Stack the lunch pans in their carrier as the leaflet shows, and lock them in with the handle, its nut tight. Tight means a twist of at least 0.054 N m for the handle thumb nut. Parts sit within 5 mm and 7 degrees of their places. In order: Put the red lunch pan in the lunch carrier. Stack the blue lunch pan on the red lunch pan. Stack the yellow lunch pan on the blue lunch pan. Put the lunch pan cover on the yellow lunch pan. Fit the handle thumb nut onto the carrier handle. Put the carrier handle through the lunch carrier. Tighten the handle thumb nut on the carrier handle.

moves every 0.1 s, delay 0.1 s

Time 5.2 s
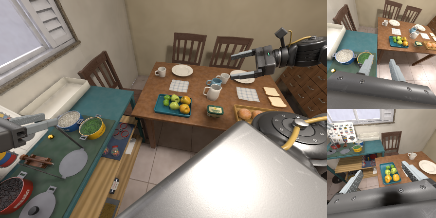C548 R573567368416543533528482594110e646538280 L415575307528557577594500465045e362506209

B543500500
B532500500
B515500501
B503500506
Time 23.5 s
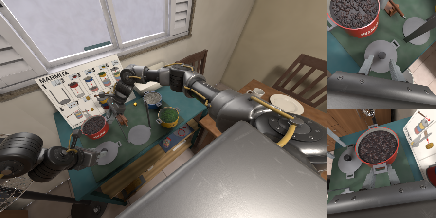C549 R427632347447574458438500579032e523573360 L429638305512587548597500477045e369583242

R514446499
R518448498
R520448499
R521447499
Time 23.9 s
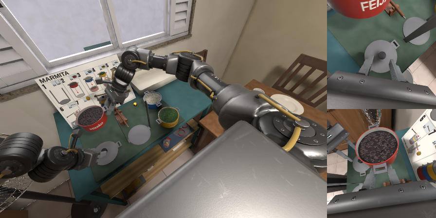C549 R433612347447574459439500579032e530562364 L429638305512587548597500477045e368583242

R521448498
R522449498
R527453498e527474506
R534458498e535475505
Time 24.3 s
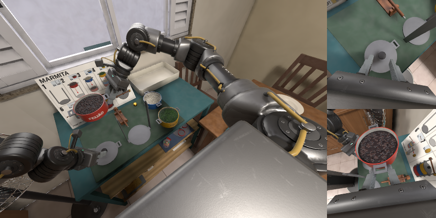C549 R442592346447574458438500579032e539552367 L429638305512587548597499477045e369583242

R543468498
R549479497
R553489497
R555496497
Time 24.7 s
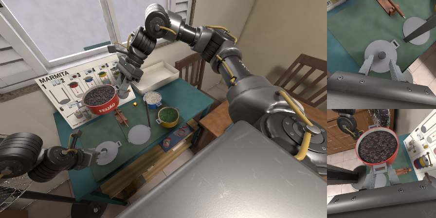C549 R461583345447574459439500579032e557547368 L429638305512587548597500477045e368583242

R554499497
R550501497
R536506498
R521512498
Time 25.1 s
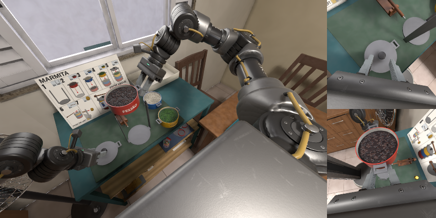C549 R480584344447574459439500579032e576550365 L429638305512587548597500477045e368583242

R508510499
R502504500
hold
hold
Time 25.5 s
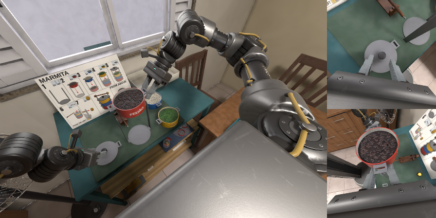C549 R482587344447574458438501579032e579551364 L429638305512587548597500477045e369583242

hold
R500498499499500502500
hold
hold
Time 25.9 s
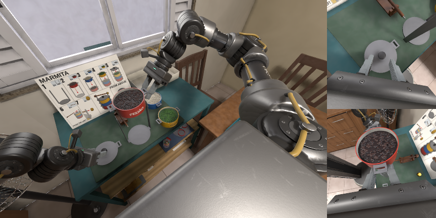C549 R482587344447573458438500579032e579551364 L429638305512587548597500477045e368583242

R500498500
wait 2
R500504499
R500510499
R500514499
